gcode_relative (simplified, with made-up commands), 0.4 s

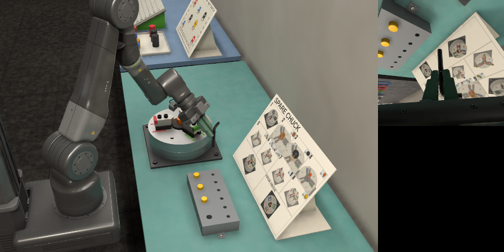R 518 143 189, 53 -41 -74, 71 70 12, 8. Base. Camera 195 -969 1051, 17 79 -59, 98 -22 0

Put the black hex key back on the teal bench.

G91 G1 X30.0 Y100.0 Z-10.9 A15.6 B-2.0 C-7.5 S0.0
